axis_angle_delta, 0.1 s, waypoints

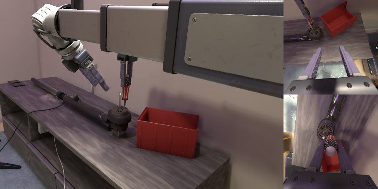R 803 -166 238, 1 0 -100, 24 -97 1, 33. L 698 40 291, -1 -63 -78, -100 1 0, 50. Camera 133 440 493, 65 -69 -32, -71 -70 6

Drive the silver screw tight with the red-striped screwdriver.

right position: 0.0 -0.1 0.0; rotation: -0.01 0.99 -0.17 0.6; gripper: 0.1
left position: 0.0 0.0 -0.1; rotation: 0.90 0.43 0.12 0.1
